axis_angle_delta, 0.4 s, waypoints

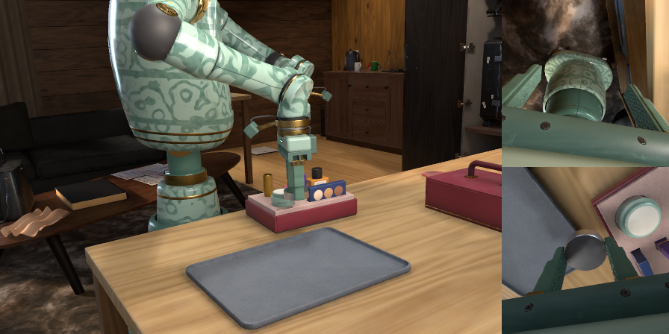R 282 -424 101, 1 -1 -100, -11 99 -1, 50. L 347 23 113, 0 0 -100, 0 -100 0, 110. Base. Camera 184 -1395 394, 1 97 -24, 100 -2 -5

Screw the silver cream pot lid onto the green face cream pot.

right position: -2.2 6.9 1.5; rotation: 0.01 0.02 1.00 14.5; gripper: 4.0
left position: 0.1 0.0 0.1; rotation: -0.63 -0.77 -0.05 0.1
base: 0.0 0.0 0.0
